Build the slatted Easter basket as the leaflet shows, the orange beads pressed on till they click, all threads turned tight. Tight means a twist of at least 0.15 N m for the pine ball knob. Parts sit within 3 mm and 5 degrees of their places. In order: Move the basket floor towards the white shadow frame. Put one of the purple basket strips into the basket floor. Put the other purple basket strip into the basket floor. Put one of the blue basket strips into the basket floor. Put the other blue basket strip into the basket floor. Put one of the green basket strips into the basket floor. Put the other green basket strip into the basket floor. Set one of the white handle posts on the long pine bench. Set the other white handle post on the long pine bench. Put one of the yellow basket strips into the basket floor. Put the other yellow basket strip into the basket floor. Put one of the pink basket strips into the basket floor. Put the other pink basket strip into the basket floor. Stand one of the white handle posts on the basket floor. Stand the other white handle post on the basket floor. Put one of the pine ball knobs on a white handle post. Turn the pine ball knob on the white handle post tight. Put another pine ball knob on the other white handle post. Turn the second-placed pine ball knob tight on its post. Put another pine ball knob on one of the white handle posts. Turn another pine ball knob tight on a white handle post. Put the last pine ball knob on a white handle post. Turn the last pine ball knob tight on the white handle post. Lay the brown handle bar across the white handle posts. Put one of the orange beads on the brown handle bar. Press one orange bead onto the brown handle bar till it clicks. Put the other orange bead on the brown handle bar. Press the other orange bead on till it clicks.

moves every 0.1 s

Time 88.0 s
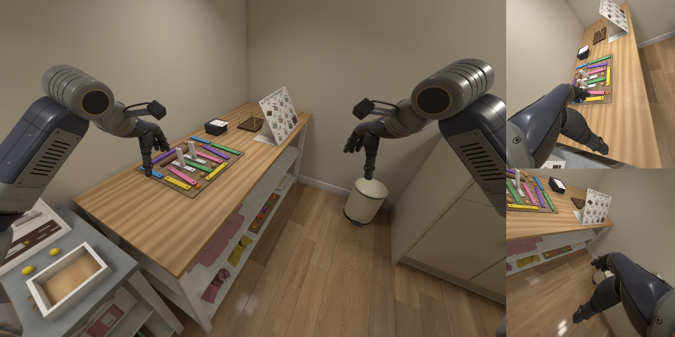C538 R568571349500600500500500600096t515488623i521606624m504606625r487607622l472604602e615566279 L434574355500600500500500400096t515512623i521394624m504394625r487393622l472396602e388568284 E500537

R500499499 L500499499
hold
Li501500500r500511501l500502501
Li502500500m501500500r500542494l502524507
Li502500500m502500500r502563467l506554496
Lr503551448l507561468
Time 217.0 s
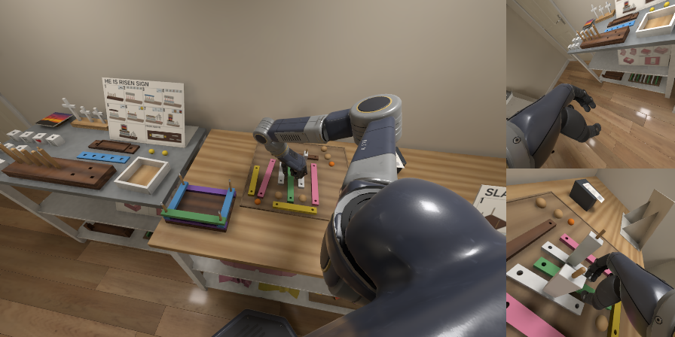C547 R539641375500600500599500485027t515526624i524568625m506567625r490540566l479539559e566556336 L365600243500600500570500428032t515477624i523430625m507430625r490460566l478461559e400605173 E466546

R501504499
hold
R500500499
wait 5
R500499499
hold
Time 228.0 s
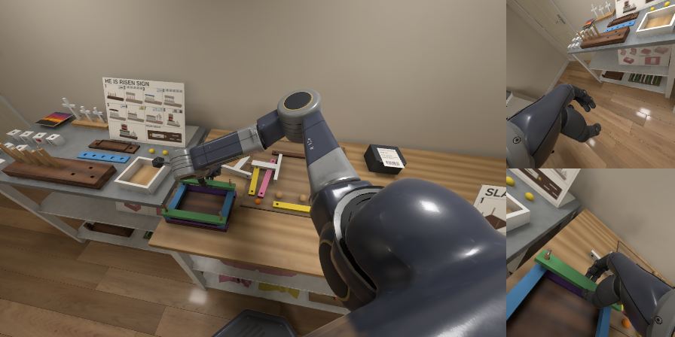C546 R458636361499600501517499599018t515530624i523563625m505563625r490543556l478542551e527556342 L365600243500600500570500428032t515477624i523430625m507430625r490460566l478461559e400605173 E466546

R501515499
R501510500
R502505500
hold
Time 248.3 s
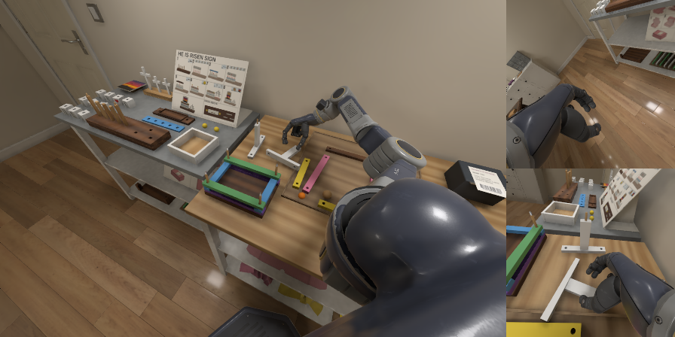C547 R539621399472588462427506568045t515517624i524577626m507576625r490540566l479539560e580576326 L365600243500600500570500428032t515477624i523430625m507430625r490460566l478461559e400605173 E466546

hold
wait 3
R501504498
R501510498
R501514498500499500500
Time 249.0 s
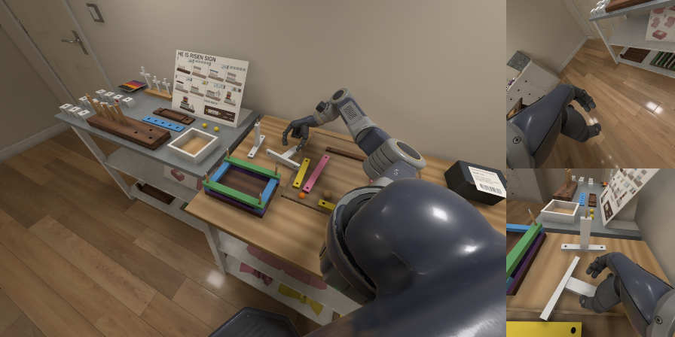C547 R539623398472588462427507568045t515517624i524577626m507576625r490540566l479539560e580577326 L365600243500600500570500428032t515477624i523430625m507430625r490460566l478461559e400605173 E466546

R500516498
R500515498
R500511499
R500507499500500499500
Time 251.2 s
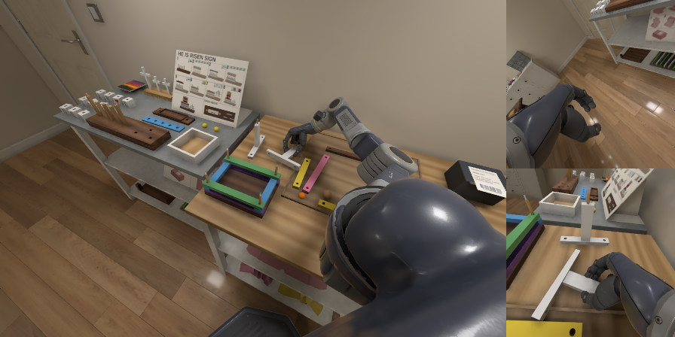C547 R539630398473588461427507568025t515526624i524565626m506565625r490540562l479540556e578581326 L365600243500600500570500428032t515477624i523430625m507430625r490460566l478461559e400605173 E466546

R500480502505500497500t503523493i498486496l500500498
R499468507510499491500r500500497l500500498e512480497
R498462512518497484500e514473497
R496464517526496479500t503524493r500501497l500501498e515472494
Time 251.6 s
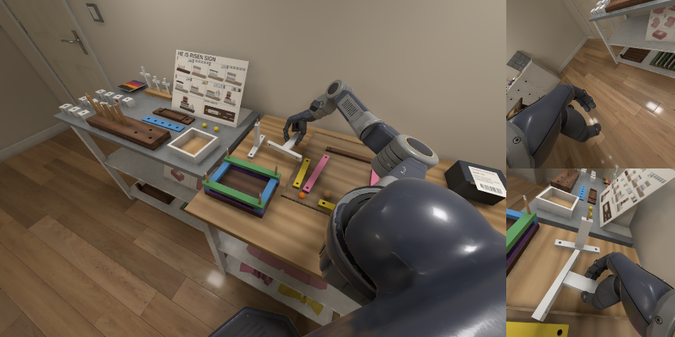C547 R539617403490598480426506567025t515526624i524565626m507565625r490540559l479540554e583573324 L365600243500600500570500428032t515477624i523430625m507430625r490460566l478461559e400605173 E466546

R496473521531495475500
R496485522533495473500l500501498
R496495523533495474500
R497502523534495474500r500501499e504490497
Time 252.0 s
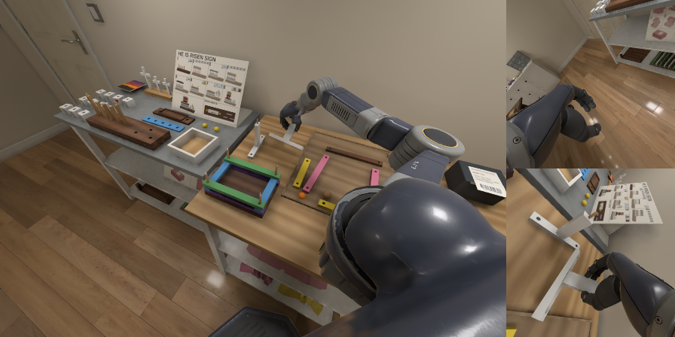C547 R539612416529591529423504564025t515526624i524565626m507565625r490541557l478541552e588565321 L365600243500600500570500428032t515477624i523430625m507430625r490460566l478461559e400605173 E466546

R497505521533496477500e501491499 Le500500499
R497505517528496481500
R498505516525496482500r499501499
R498507515523496484500
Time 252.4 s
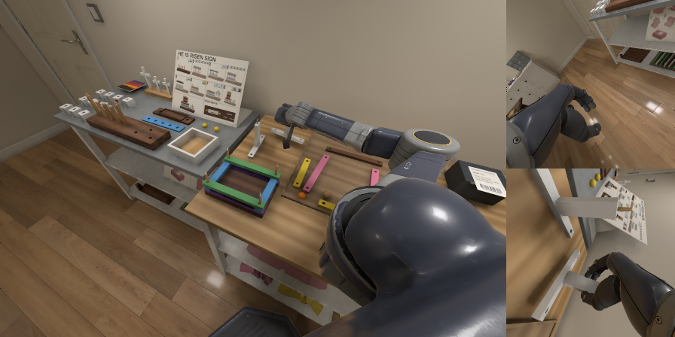C547 R539613425549559564420502560025t515526624i524565626m507565625r490542556l478541551e588567322 L365600243500600500570500428032t515477624i523430625m507430625r490460566l478461559e400605173 E466546

R499508514522496485500
R500507510516498489500
R500506505508499494500
R501503501
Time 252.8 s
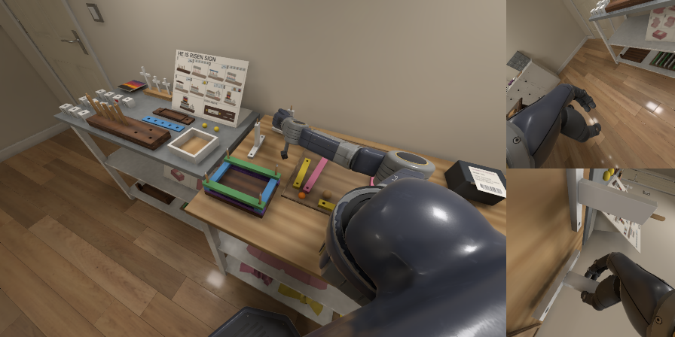C547 R538616430553539575418501558025t515526624i524565626m507565625r490542556l478541551e585581320 L365600243500600500570500428032t515477624i523430625m507430625r490460566l478461559e400605173 E466546

hold
R501499499501500500500
hold
hold
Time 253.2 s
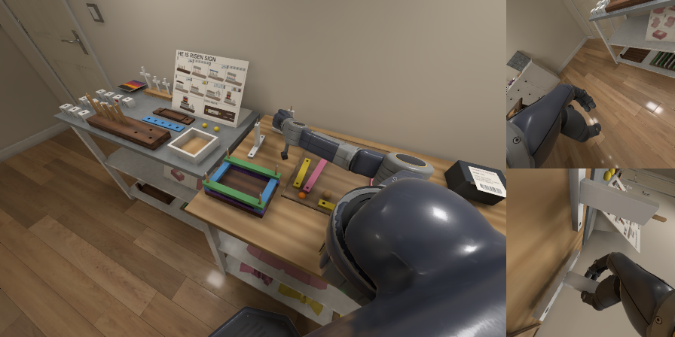C547 R538616430553539575418501558025t515526624i524565626m507565625r490542556l478541551e585582320 L365600243500600500570500428032t515477624i523430625m507430625r490460566l478461559e400605173 E466546

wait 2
R501501500
R502503500499500501500
R501505500498500502500
R501505500
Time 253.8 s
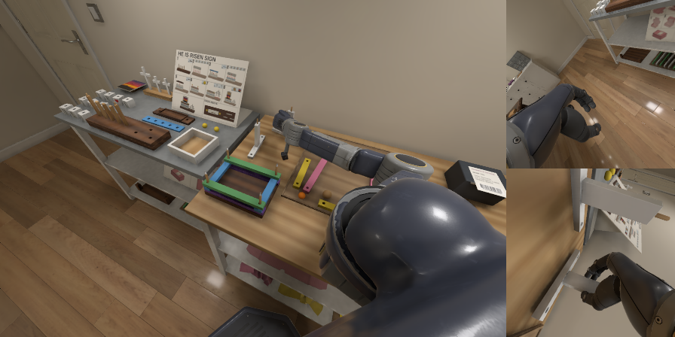C547 R539617430553541574418501558025t515526624i524565626m507565625r490542556l478541551e585582320 L365600243500600500570500428032t515477624i523430625m507430625r490460566l478461559e400605173 E466546

R501504499
R501502499
hold
hold
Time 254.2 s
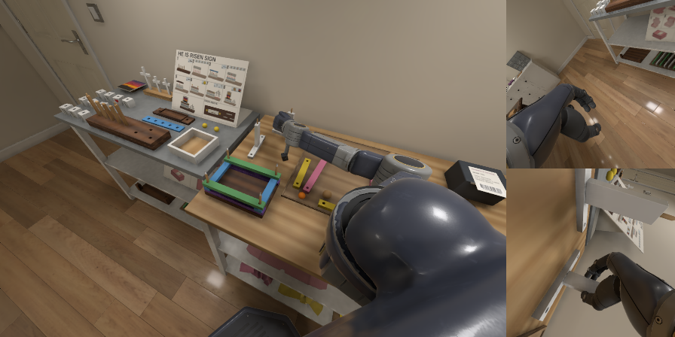C547 R539619430553541574418501558025t515526624i524565626m507565625r490542556l478541551e585583320 L365600243500600500570500428032t515477624i523430625m507430625r490460566l478461559e400605173 E466546

hold
Rt501512497i499493498m499495498
Rt499500500i500499500m500499500
Rt500499500i500502500m500502500
Rt500498500i500503500m500503500
Rt500497500i500504500m500504500
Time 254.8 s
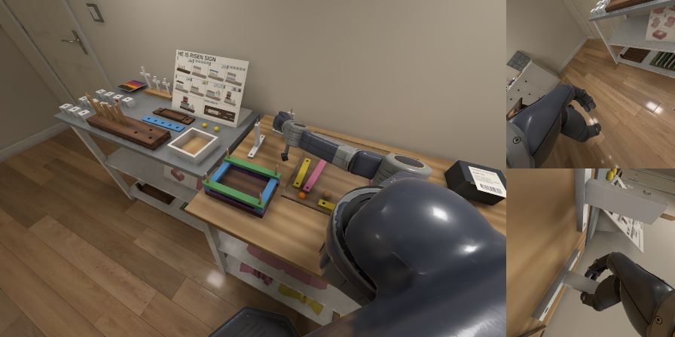C547 R539619430553541574418501558030t514523625i524568626m506568625r490542556l478541551e585583320 L365600243500600500570500428032t515477624i523430625m507430625r490460566l478461559e400605173 E466546

Rt500493500i500509500m500507500r500499502l500499502
Ri500509500m500508500r501497503l500499504
Rt501497500r500499506l500499503
Ri500502499r500499504l501498503
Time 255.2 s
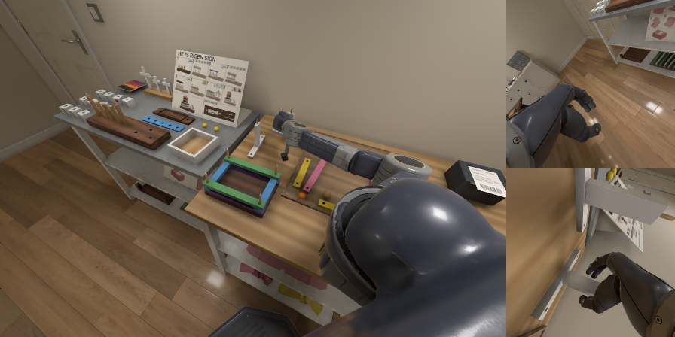C547 R539619430553541574418501558044t515517625i524576626m506575625r490540559l478540555e585583320 L365600243500600500570500428032t515477624i523430625m507430625r490460566l478461559e400605173 E466546

Rr500500503l501498503
Rr500500502l501499503
Rr500500502
Rr500500502l500500502
Rr500500502
Rr500500502
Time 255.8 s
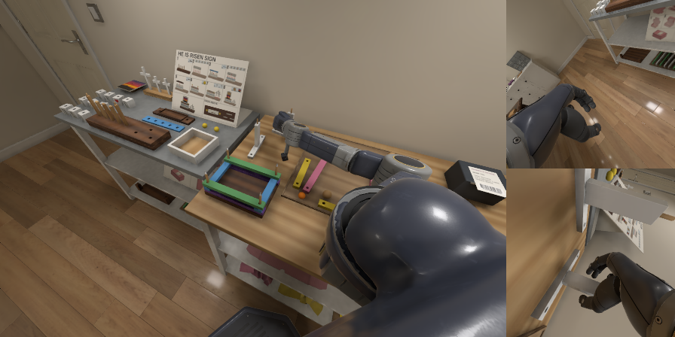C547 R539619430553541574418501558044t515517625i524576625m506576625r490540565l478539559e585583320 L365600243500600500570500428032t515477624i523430625m507430625r490460566l478461559e400605173 E466546

hold
R500499498
R499498497
R497496494
R494492490
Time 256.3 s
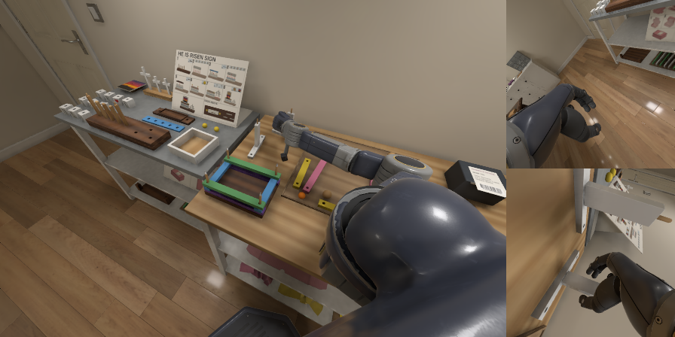C547 R538618429553541574418501558044t515517625i524576625m506576625r490540566l478539559e585583320 L365600243500600500570500428032t515477624i523430625m507430625r490460566l478461559e400605173 E466546

R491489486
R489487483e503492500
R490488484
R492491488
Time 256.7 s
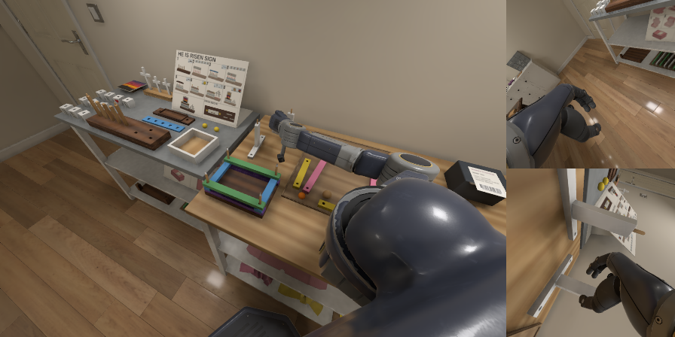C547 R534613423553541575418500558044t515517625i524576625m506576625r490540566l478539559e587581319 L365600243500600500570500428032t515477624i523430625m507430625r490460566l478461559e400605173 E466546

R496495493
hold
R500499499
hold
hold
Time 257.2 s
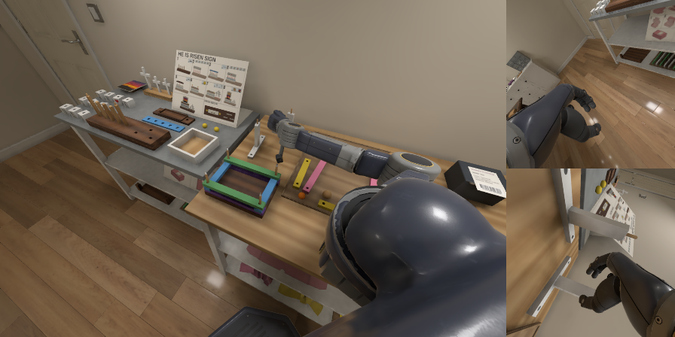C547 R533612421553541574418501558044t515517625i524576625m506576625r490540566l478539559e587580319 L365600243500600500570500428032t515477624i523430625m507430625r490460566l478461559e400605173 E466546

R501497499 L500498499
R501492499e500492501 L500492499e499493501
R501484499e499485501 L501485499e499485501
R500478499e499480501 L501478499e498479501
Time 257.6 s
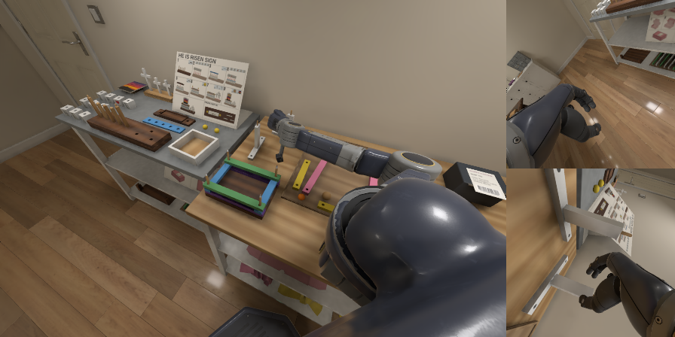C547 R533612421553541574418501558044t515517625i524576625m506576625r490540566l478539559e587580319 L365600243500600500570500428032t515477624i523430625m507430625r490460566l478461559e400604173 E466546

R500473499e500476502 L501474499e496476501
R500475500e499477502 L500476499e497477501
R500480500e499480501 L500480499e500480501
R500481499e499481500 L500480500e500480501
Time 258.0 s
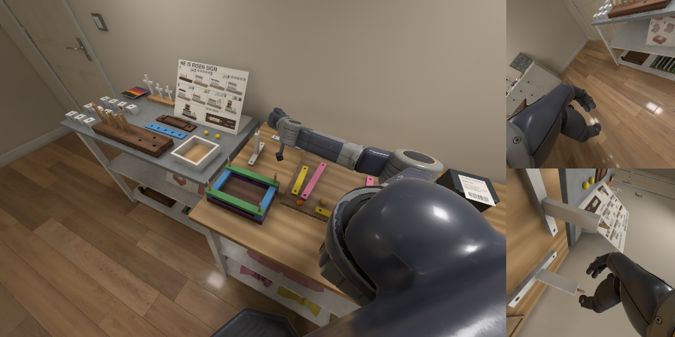C547 R533610421553541574418501558044t515517625i524576625m506576625r490540566l478539559e587579319 L365598243500600500570500428032t515477624i523430625m507430625r490460566l478461559e399604173 E466546

R501479499e500480500 L500479500e500479500
R501478499e500479500 L501479499e500479500
R501478499e499479501 L501479498e500479500
R500481499e499481501 L500481499e501481500
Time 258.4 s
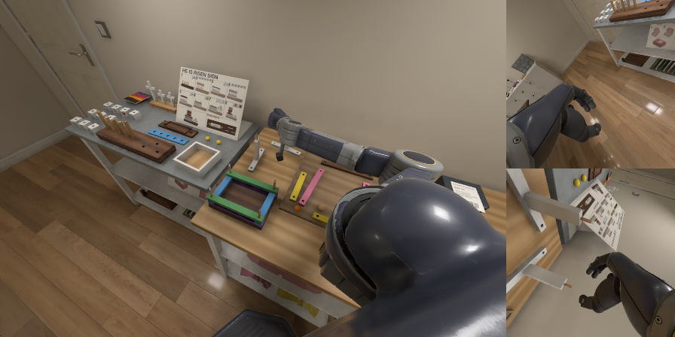C547 R533610421553541574418501558044t515517625i524576625m506576625r490540566l478539559e587579319 L365598243500600500570500428032t515477624i523430625m507430625r490460566l478461559e399604173 E466546

R500486499e498484500 L500486499e504485500
hold
R501498499 L501498499
hold
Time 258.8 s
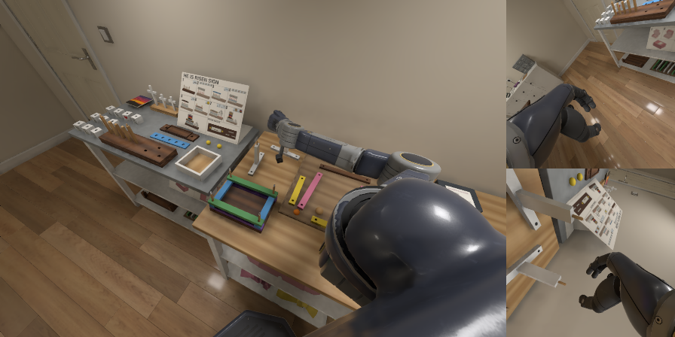C546 R533612421553541574418501558044t515517625i524576625m506576625r490540566l478539559e587580319 L365600243500600500570500428032t515477624i523430625m507430625r490460566l478461559e400605173 E466546

hold
hold
R502502492496500503500t500506500i500496500m500495500
R504507483492499506500
